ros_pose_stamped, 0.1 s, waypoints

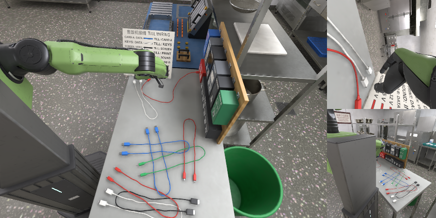R 324 -549 884, 70 -5 -71, 20 97 13, 18, tips 15 24 125, 15 70 125, 6 43 74, -10 40 66. Base. Camera -492 -360 1628, 55 -25 -79, -38 -92 2
pose: {position: {x: 0.3240, y: -0.5491, z: 0.8838}, orientation: {x: 0.119, y: 0.918, z: 0.019, w: 0.378}}
gripper: {position: 0.0179}
thumb: {thumb_x: 0.0150, thumb_y: 0.0238, thumb_z: 0.1247}
index: {index_x: 0.0154, index_y: 0.0702, index_z: 0.1253}
middle: {middle_x: 0.0065, middle_y: 0.0432, middle_z: 0.0740}
ring: {ring_x: -0.0099, ring_y: 0.0401, ring_z: 0.0657}
base: {forward: 0.0000, left: 0.0000, turn_left: 0.000}

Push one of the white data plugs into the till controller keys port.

pose: {position: {x: 0.3251, y: -0.5492, z: 0.8707}, orientation: {x: 0.119, y: 0.918, z: 0.019, w: 0.378}}
gripper: {position: 0.0170}
thumb: {thumb_x: 0.0153, thumb_y: 0.0242, thumb_z: 0.1247}
index: {index_x: 0.0153, index_y: 0.0701, index_z: 0.1253}
middle: {middle_x: 0.0064, middle_y: 0.0433, middle_z: 0.0739}
ring: {ring_x: -0.0099, ring_y: 0.0405, ring_z: 0.0650}
